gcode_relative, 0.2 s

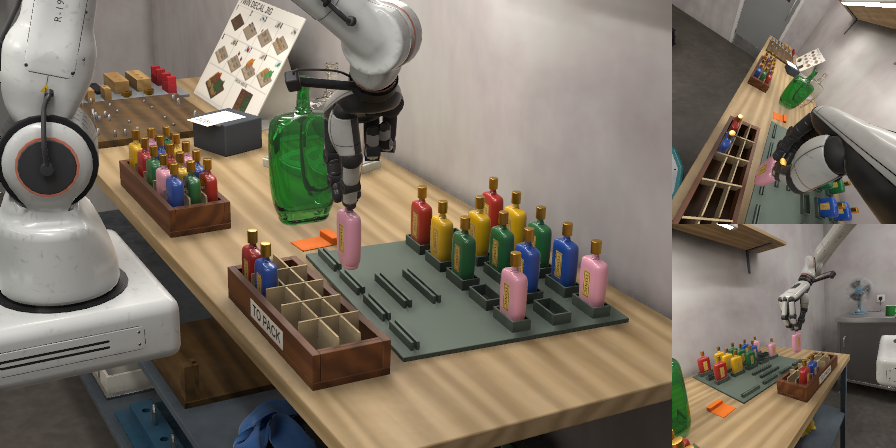R 492 36 218, 3 2 -100, 29 96 3, 5, tips 22 53 176, 33 78 177, 9 81 178, -15 61 79, -31 59 72. Base. Camera -211 -1328 742, 42 84 -35, 89 -45 0

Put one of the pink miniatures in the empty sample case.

G91 G1 X-47.4 Y6.6 Z-6.8 A0.1 B-0.2 C0.7 S0.0
